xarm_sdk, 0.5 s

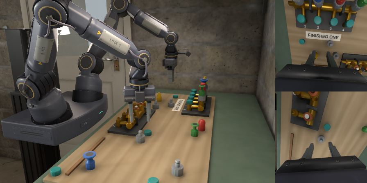R 440 -122 106, 0 0 -100, 93 38 0, 50. L 461 343 145, 0 0 -100, 1 -100 0, 37. Base. Camera 715 -909 447, -32 91 -27, 94 33 -3
right.set_servo_cartesian([440.3, -121.7, 106.0, -179.9, -0.1, 112.1])
right.set_gripper_position(390)
left.set_servo_cartesian([461.3, 343.0, 144.8, -180.0, -0.1, 0.6])
left.set_gripper_position(286)
base.move(0.0, 0.0, 0.0)

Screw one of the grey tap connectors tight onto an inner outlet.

right.set_servo_cartesian([444.2, -125.5, 91.4, -180.2, 0.2, 120.6])
left.set_servo_cartesian([461.2, 343.0, 144.5, -180.0, -0.1, 0.6])
base.move(-0.1, 0.1, 0.0)
